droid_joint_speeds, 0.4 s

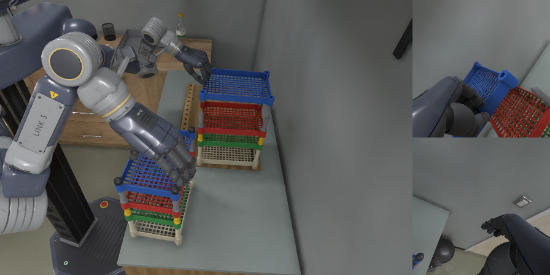R joints 29 102 -37 71 56 -113 27, 561 -209 524, 0 0 -100, 100 0 0, 96, tips 15 -12 123, 21 106 124, 4 106 125, -13 107 122, -28 104 102. L joints 65 61 -45 122 47 -93 13, 481 313 364, 34 15 -93, -94 13 -32, 0, tips 17 -43 123, 21 -56 126, 3 -51 125, -13 -47 121, -27 -49 110. Torso joints 644. Base. Camera 733 -520 945, -19 68 -71, 95 30 4

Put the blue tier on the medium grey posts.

[0.00, 0.00, 0.00, 0.00, 0.00, 0.00, 0.00, 0.00, 0.000, 0.000, 0.000, 0.000, 0.000, 0.000, 0.000, 0.000, 0.000, 0.000, 0.000, 0.000, 0.000, 0.000, 0.000, -0.06, -0.13, -0.15, 0.06, -0.20, 0.05, 0.06, 1.00, 0.000, 0.000, 0.000, 0.000, 0.000, 0.000, 0.000, 0.000, 0.000, 0.000, 0.000, 0.000, 0.000, 0.000, 0.000, 0.000, 0.000, 0.000, 0.000]
